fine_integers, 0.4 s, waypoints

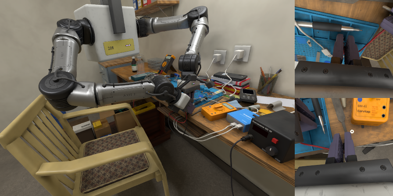R 564 -27 32, 29 64 -71, 94 -32 10, 7. L 516 46 28, 4 -4 -100, -23 -97 3, 7. Base. Camera 813 -480 331, -67 60 -43, 70 71 -10
56439,-2670,3157,-20832,-15647,-9503,743,51587,4568,2801,30890,-3593,647,739,0,0,0

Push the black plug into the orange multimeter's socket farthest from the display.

56784,-1474,3901,-20836,-15643,-9502,0,51181,5232,3880,29243,-3648,3684,50,-1,-7,0
